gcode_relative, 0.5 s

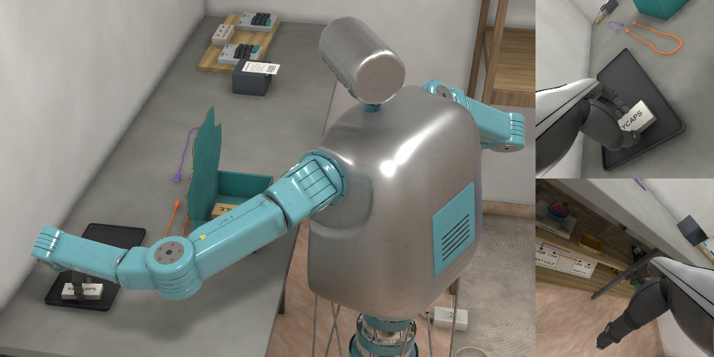R 332 -357 743, 0 0 -100, 100 0 0, 96, tips 15 -12 123, 21 106 124, 4 106 125. L 489 516 843, 0 0 -100, -61 80 0, 33, tips 15 -23 124, 21 -72 125, 4 -72 125. Base. Camera -700 1307 2026, 53 -65 -54, -77 -64 1

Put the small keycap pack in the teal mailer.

T2 G91 G1 X-24.8 Y-44.5 Z68.0 A0.1 B0.0 C-0.9 S18.8
T2 M100 (thumb) -1.3 7.5 2.6
T2 M100 (index) 0.9 -5.5 2.1
T2 M100 (middle) -0.2 -2.1 0.7
